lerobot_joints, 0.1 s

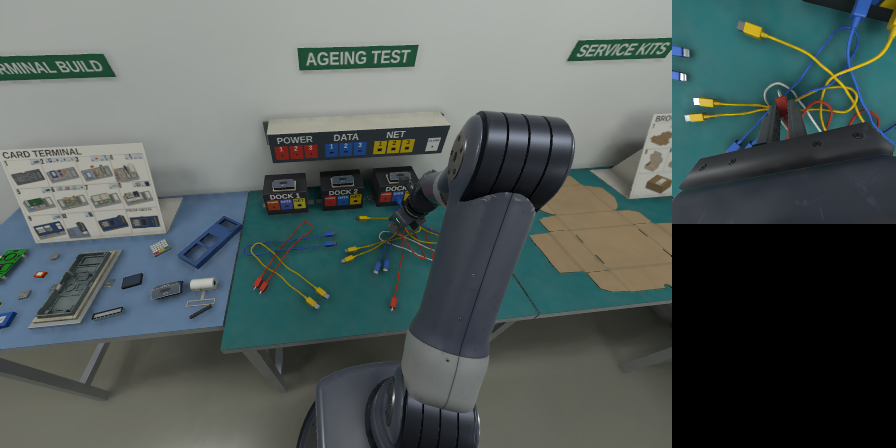R joints 19 36 92 23 42 -67, 537 -101 56, 29 18 -94, 52 -85 0, 13. Torso joints 429. Base. Head -6 47. Camera 20 145 654, 68 -7 -73, -10 -99 0
{"j1.pos": 18.8, "j2.pos": 35.8, "j3.pos": 92.1, "j4.pos": 23.3, "j5.pos": 41.5, "j6.pos": -66.6, "grip.pos": 12, "t1.pos": 428.9, "forward.pos": 0.0, "left.pos": 0.0, "turn_left.pos": 0.0, "pan.pos": -6.0, "tilt.pos": 47.0}

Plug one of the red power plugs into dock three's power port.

{"j1.pos": 16.0, "j2.pos": 38.0, "j3.pos": 88.4, "j4.pos": 17.4, "j5.pos": 37.9, "j6.pos": -44.9, "grip.pos": 0, "t1.pos": 428.9, "forward.pos": 0.0, "left.pos": 0.0, "turn_left.pos": 0.0, "pan.pos": -5.9, "tilt.pos": 47.0}
